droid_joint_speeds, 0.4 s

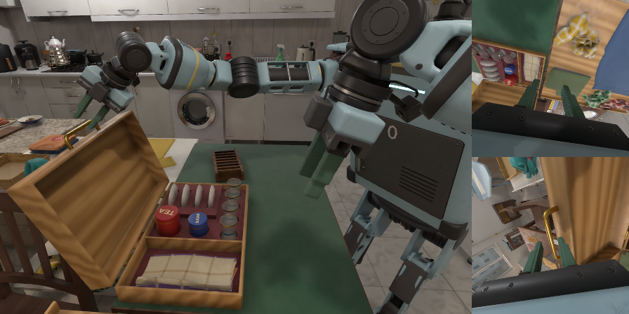R joints 102 21 -49 37 35 -72 -53, 775 -385 1172, 64 -25 -73, -62 39 -68, 30. L joints 109 32 -70 103 -92 97 -142, 487 103 1178, 25 -17 -95, 54 84 -1, 45. Torso joints 487. Base. Camera 736 342 1386, -41 -79 -46, -88 47 -1

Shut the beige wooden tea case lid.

[0.02, -0.04, 0.00, -0.11, 0.00, 0.06, -0.03, 0.73, 0.00, 0.00, 0.00, 0.00, 0.00, 0.00, 0.00, 0.59, 0.000, 0.000, 0.000, 0.000]
